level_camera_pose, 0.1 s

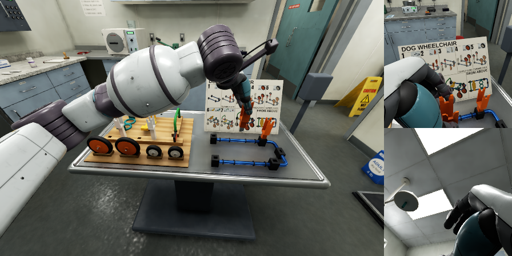R 579 202 306, -78 -13 61, 16 -99 -1, 50, tips 22 23 153, 30 93 155, 6 93 155. L 191 230 449, 50 87 0, -4 3 -100, 32, tips 21 -32 153, 33 -83 155, 9 -84 154. Base. Head 3 36. Camera 511, 0 59 81, 100 0 0
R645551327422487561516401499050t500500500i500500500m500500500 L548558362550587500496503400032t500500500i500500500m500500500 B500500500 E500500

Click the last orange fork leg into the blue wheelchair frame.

R645551327422487561516401499051 L559564359550586500496503400017t501490498i500506498m500503499 E499501
